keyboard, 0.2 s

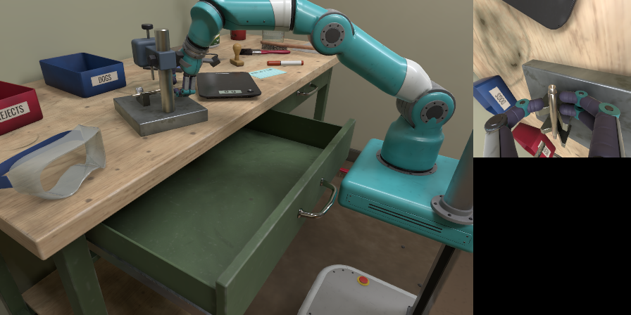R -158 278 837, -45 85 28, 49 50 -71, 19, tips 0 -18 108, 10 16 109, -10 16 109. Camera 502, 1 50 86, 100 -2 0

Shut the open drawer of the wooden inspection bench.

> d12 r4 w6
